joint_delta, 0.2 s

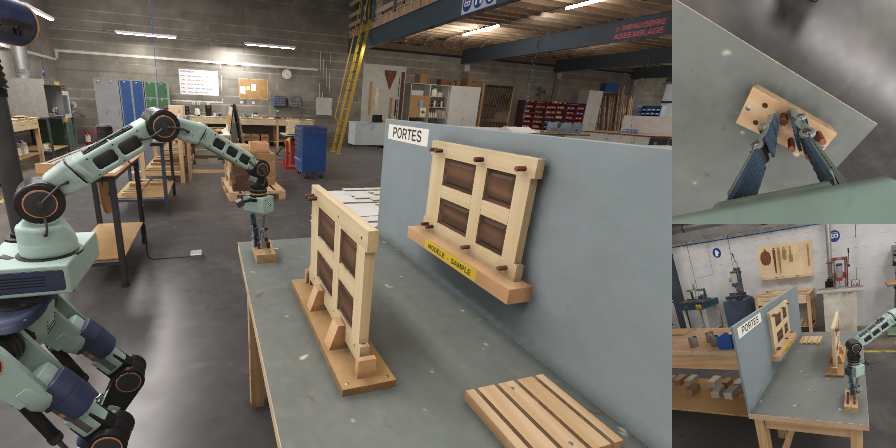R joints -18 53 6 69 -5 59 -21, 614 224 60, 0 0 -100, -71 70 0, 22. Torso joints 324. Base. Camera 463 -1147 564, 30 91 -30, 95 -30 4

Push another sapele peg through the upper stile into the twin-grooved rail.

R500499500501500499500500 B500500500
